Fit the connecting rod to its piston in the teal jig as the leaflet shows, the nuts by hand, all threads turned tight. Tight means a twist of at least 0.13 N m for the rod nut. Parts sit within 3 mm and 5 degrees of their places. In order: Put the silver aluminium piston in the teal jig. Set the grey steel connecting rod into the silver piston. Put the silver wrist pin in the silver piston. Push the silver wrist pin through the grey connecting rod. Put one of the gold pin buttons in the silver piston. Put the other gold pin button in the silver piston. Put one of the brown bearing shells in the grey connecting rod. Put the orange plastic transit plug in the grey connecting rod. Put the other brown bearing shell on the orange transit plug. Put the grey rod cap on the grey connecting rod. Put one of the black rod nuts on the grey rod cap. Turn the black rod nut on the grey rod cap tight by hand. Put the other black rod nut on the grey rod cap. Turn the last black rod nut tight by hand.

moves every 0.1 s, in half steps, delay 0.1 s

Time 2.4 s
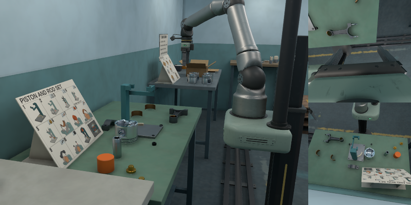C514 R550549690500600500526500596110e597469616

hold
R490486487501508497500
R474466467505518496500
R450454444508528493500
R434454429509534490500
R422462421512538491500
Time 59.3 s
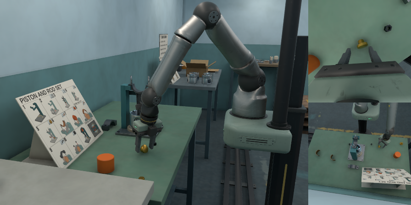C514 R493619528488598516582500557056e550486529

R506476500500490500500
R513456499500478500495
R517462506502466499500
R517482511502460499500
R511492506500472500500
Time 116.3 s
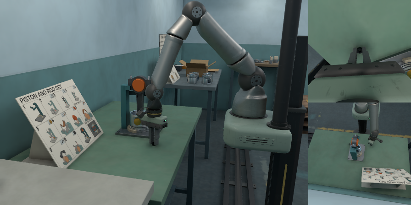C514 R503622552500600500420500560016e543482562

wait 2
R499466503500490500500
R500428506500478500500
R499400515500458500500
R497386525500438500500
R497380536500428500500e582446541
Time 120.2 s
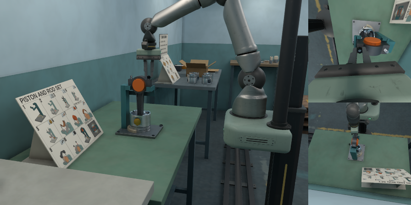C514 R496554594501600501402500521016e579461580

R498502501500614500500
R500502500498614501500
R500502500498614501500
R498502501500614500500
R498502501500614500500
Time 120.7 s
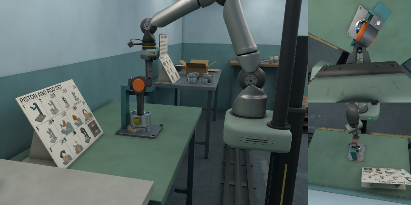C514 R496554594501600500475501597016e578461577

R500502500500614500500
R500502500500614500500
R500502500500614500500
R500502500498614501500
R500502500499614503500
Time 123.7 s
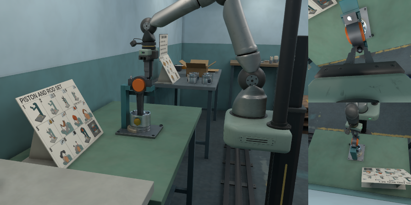C514 R496554594501600499544500590026e577461576

R502500499500386500500
R502500499500388500500
R500500500500388500500
R500500500500386500500
R500500500500386500500
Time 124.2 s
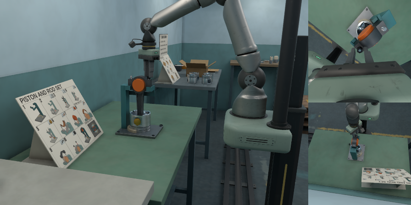C514 R496554594501600500432500574026e578461578

R500500500500388500500
R500500500500388500500
R500502500500388500500
R502502499500386500500
R500502500501386502500
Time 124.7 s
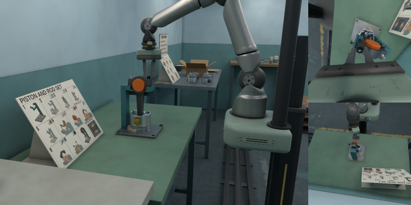C514 R496554594500600501403501474026e579461581

R500502500501396502500
R501502502500436500500
hold
R500500500500496500500
R499500498500500500500
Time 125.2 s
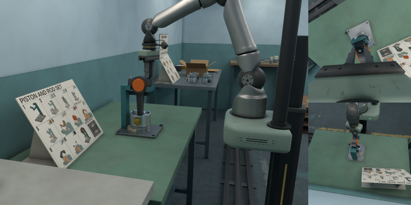C514 R496555595499600501445500416026e580461583

hold
R500500500
R501500502500500500474
R501500502500502500500
R500500500500528500500
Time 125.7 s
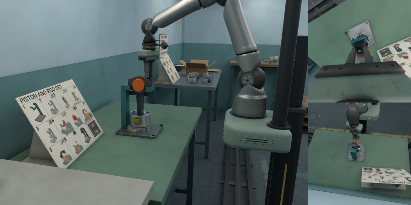C514 R496554594499600501445500416016e580461583

R500500500500574500500
R500500500500604500500
R500500500500614500500
R500500500500614500500
R500500500500614500500
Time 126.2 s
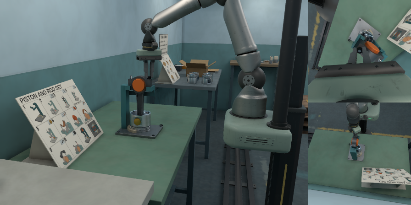C514 R496555594500600501404500472016e579461581

R500500500500614500500
R500500500498614501500
R500500500498614501500
R500500500500614500500
R500500500500614500500
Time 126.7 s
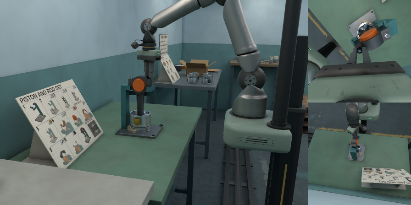C514 R496555594501600500431501573016e578461578

R500500500500614500500
R500498500500614500500
R500498500500614500500
R500498500500614500500
R500498500500614500500
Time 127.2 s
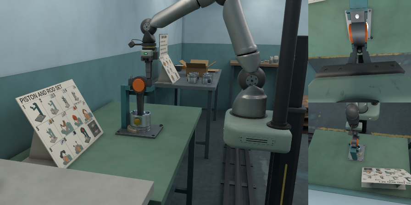C514 R496555594501600500534500594016e577461575

R499498498501614502500
R499498498501614502500
R499498498499612503500
R500498500499614503500
R500500500498614501500
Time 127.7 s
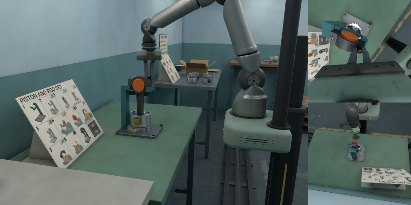C514 R496555594500600499599500513016e577461572

R499500498500614500500
R499500498500614500500
R500500500500614500500
R500500500500588500500
R500498500501540502500
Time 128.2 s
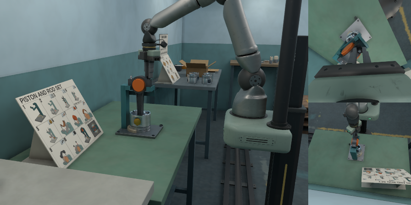C514 R496555595500600500557500418016e576461569

R500498500499510503510
hold
hold
hold
R500498500502472499500
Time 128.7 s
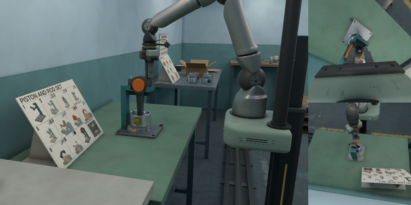C514 R496554595499600500541500409026e576461569

R500498500502426499500
R500498500500398500500
R500498500499388498500
R500500500500386500500
R500500500500388500500
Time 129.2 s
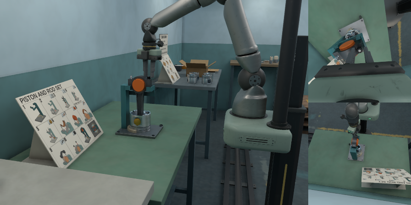C514 R496554594499600499590500456026e577461571

R502498499500388500500
R500500500500386500500
R500500500500386500500
R500500500500388500500
R500500500500388500500
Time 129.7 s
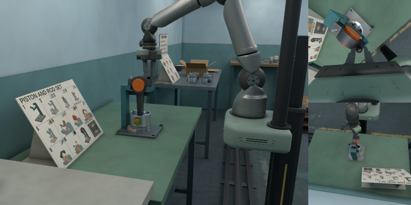C514 R496554594500600499580501559026e577461574

R501500502500386500500
R500500500500386500500
R500500500502388499500
R500500500502388499500
R500500500500386500500
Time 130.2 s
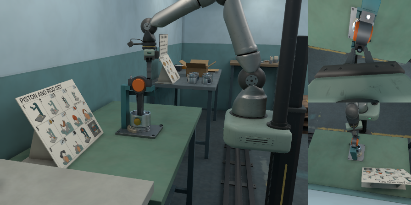C514 R496554594501600499495501600026e578461576

R500500500500386500500
R500500500500388500500
R498498501500388500500
R499500503500386500500
R500500500500386500500
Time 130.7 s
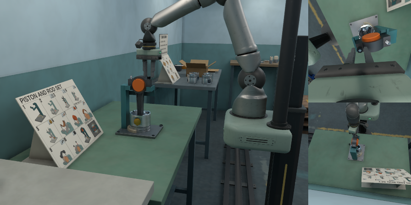C514 R496554594501600501405500532026e578461579

R500502500500388500500
R500502500500388500500
R500502500500386500500
R500502500500412500500
R500502500500460500500
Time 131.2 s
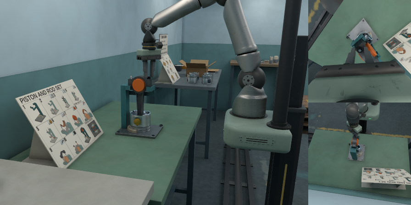C514 R496554595500600501428500431026e579461582

hold
R500500500500500500500
hold
R500498500500500500474
R501498497
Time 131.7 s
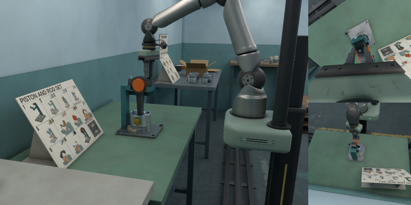C514 R496554595500600501441500419026e579461582

R501500497500526500500
R500500500500574500500
R499500498500604500500
R499500498500612500500
R500500500500614500500
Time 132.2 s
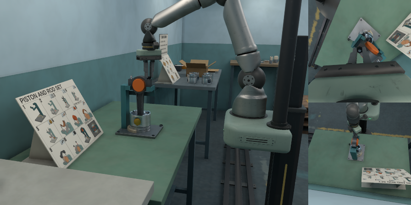C514 R496554594500600501406501465016e579461581

R500500500498614501500
R499500498499614503500
R499500498500614500500
R499500498500614500500
R500500500500614500500
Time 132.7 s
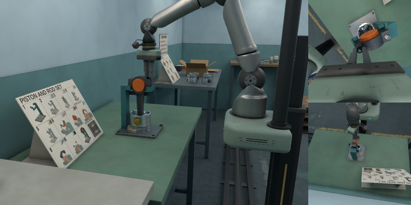C514 R496554594501600501426500568016e578461578

R502500499500614500500
R499500498498614501500
R499500498498614501500
R499500498500614500500
R499500498500614500500
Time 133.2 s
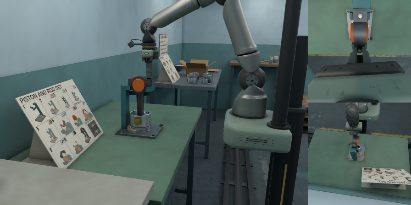C514 R496554594501600500527500596016e577461575

R499500498498614501500
R500500500498614501500
R500500500500612500500
R499500498500612500500
R499500498501614502500
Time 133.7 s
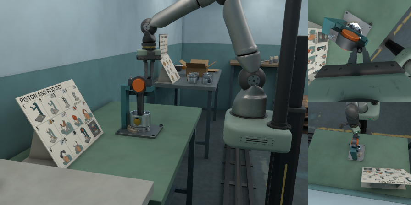C514 R496555594500600499598500520016e576461573

R500500500501614502500
R500500500498614501500
R500500500498614501500
R499500498500614500500
R499500498500588500500
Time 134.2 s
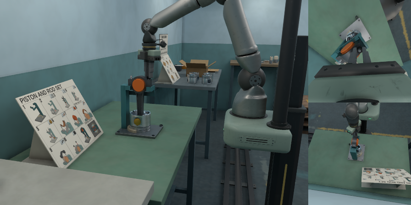C514 R496555594499600499563500422016e576461570

R500500500500542500500
R502498499500510500510
hold
hold
hold
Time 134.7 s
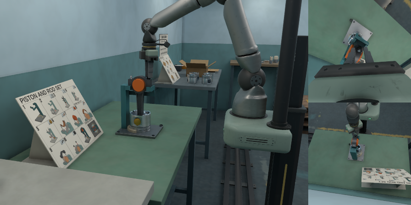C514 R496554594499600500537500407026e576461568

R498500501500474500500
R500498500500428500500
R501498502500398500500
R500498500500388500500
R500498500500386500500
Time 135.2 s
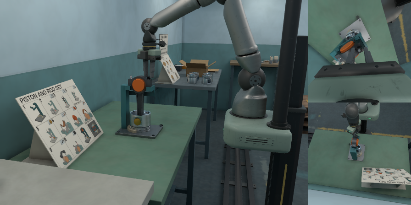C514 R496554594499600499582500443026e576461570

R500500500500386500500
R500500500500386500500
R500500500500388500500
R500500500500388500500
R500500500500386500500
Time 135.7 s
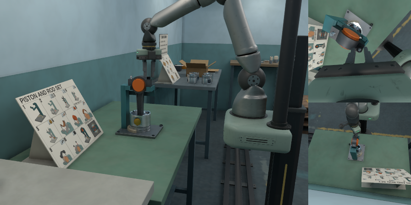C514 R496554594500600499589500546026e577461573

R500500500500386500500
R500498500500386500500
R500498500500386500500
R500500500500388500500
R500500500500388500500
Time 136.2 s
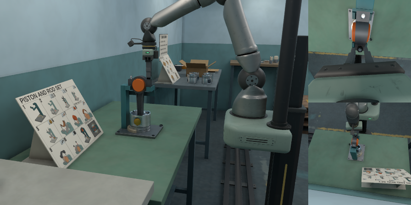C514 R496554594501600500499500600026e578461575

R501500502502388499500
R501500502502386499500
R500500500500386500500
R500500500500388500500
R500500500500388500500
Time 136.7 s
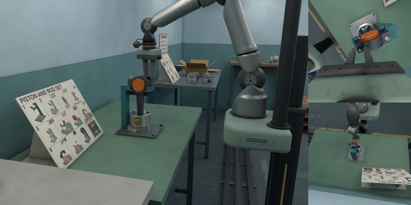C514 R496554594501600501411500545026e578461578

R500500500500386500500
R500502500500388500500
R500502500500388500500
R498502501500386500500
R500502500500412500500
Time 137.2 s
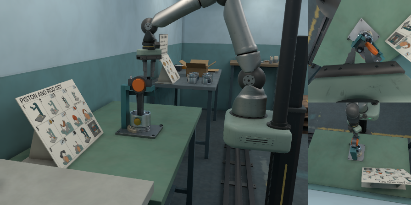C514 R496554594500600501419500442026e579461581

R500502500500460500500
hold
R500500500500500500500
hold
R500500500500500500474
R500500500500502500500
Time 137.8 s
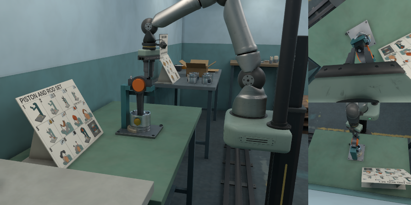C514 R496554594499600501439500421026e579461582

R500500500500528500500
R500500500500574500500
R500500500500604500500
R500500500500612500500
R501500502500614500500
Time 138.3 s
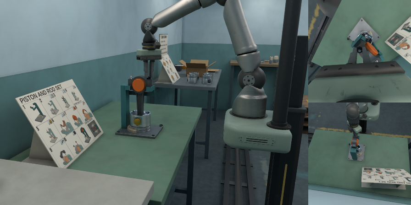C514 R496554594500600501409500459016e579461580

R501500502500614500500
R500500500500614500500
R500500500500614500500
R500500500500614500500
R500500500500614500500
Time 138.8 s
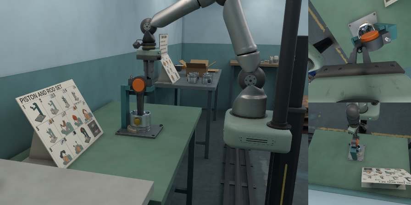C514 R496554594501600501422500562016e578461578

R500500500500614500500
R502500499500614500500
R502500499498614501500
R500500500498614501500
R500500500500614500500
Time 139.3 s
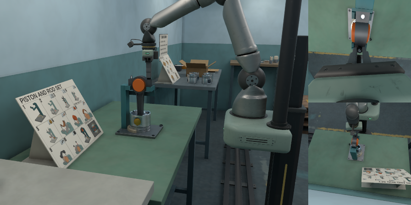C514 R496554594501600500520500598016e577461575

R499500498500612500500
R499500498500614500500
R499500498500614500500
R499500498501614502500
R500500500499614503500
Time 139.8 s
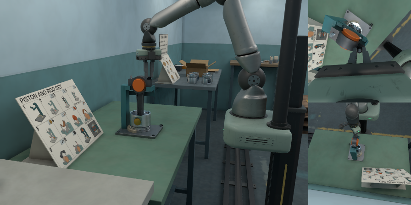C514 R496554594501600499596500527016e576461572

R500500500498614501500
R499500498500614500500
R499500498500614500500
R500500500500614500500
R500500500500588500500
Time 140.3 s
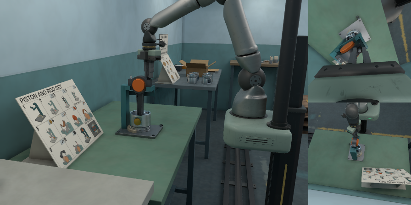C514 R496554594499600500568500426016e576461569

R500500500500540500500
R500500500500510500510
R500498500
hold
hold
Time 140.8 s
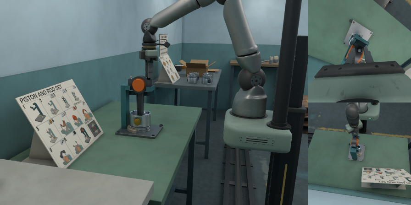C514 R496554594499600500533500406026e576461568

R500500500500474500500
R500498500500426500500
R500498500500396500500
R500498500500390500500
R500500500500386500500
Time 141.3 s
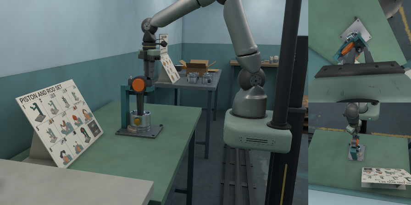C514 R496554594499600500573500431026e576461569

R500500500500386500500
R500500500500388500500
R500500500500388500500
R500500500500386500500
R500498500500386500500
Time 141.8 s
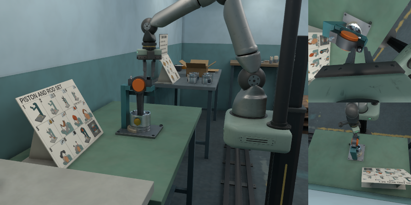C514 R496554594500600499594500533026e577461572

R500498500500388500500
R500500500500388500500
R500500500499386498500
R500500500499386498500
R500500500500388500500
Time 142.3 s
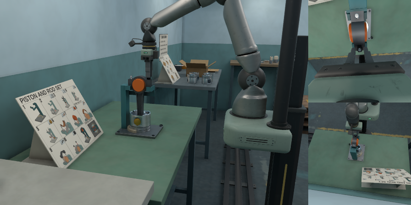C514 R496554594501600499514500599026e577461575

R501500502500388500500
R500500500500386500500
R500500500500386500500
R500500500500388500500
R500500500500388500500
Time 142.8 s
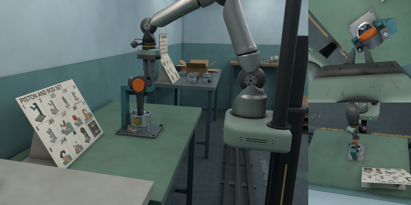C514 R496554594501600500419501558026e578461578

R500502500500388500500
R500502500500386500500
R498502501500386500500
R500502500500388500500
R500502500500414500500
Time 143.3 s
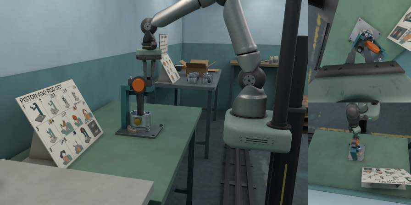C514 R496554594500600501411501455026e579461581

R500500500500458500500
hold
hold
hold
R500500500500502500474
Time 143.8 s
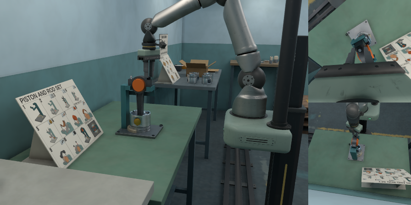C514 R496554594500600501436501424026e579461582

R500500500500510500500
R500500500500548500500
R500500500501588502500
R500500500501604502500
R500500500498606501500
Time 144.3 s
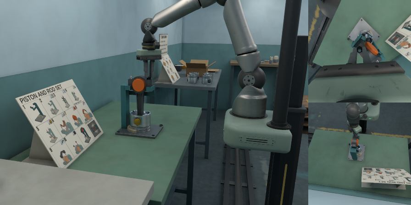C514 R496554594500600501413501451016e579461580

R500500500498608501500
R500500500500608500500
R500500500500606500500
R500500500500606500500
R500500500500606500500
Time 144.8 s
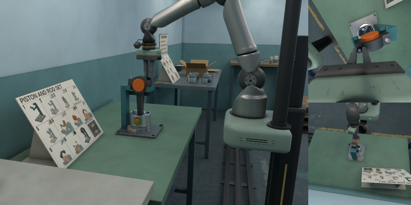C514 R496554594501600501419500558016e578461578

R500500500500608500500
R500500500500608500500
R500500500498606501500
R501500497498606501500
R501500497500606500500
